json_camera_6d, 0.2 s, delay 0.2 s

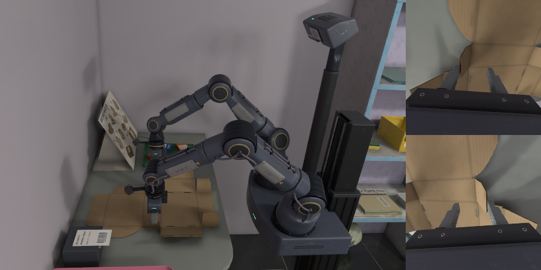R -205 175 1527, -4 99 16, -11 -16 98, 57. L -179 287 1296, -10 74 67, -8 -67 74, 56. Base. Camera 908, 7 -90 -43
{"right": {"position": [-0.205, 0.175, 1.527], "rotation": [-0.993, -0.023, -0.120, -0.115, -0.164, 0.980], "gripper": 0.057}, "left": {"position": [-0.179, 0.287, 1.296], "rotation": [-0.992, -0.021, -0.125, -0.079, -0.672, 0.736], "gripper": 0.056}, "base": [0.000, 0.000, 0.000]}

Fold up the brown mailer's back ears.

{"right": {"position": [-0.200, 0.181, 1.488], "rotation": [-0.992, -0.025, -0.122, -0.123, 0.085, 0.989], "gripper": 0.056}, "left": {"position": [-0.181, 0.260, 1.325], "rotation": [-0.993, -0.019, -0.120, -0.051, -0.831, 0.555], "gripper": 0.055}, "base": [0.000, 0.000, 0.000]}
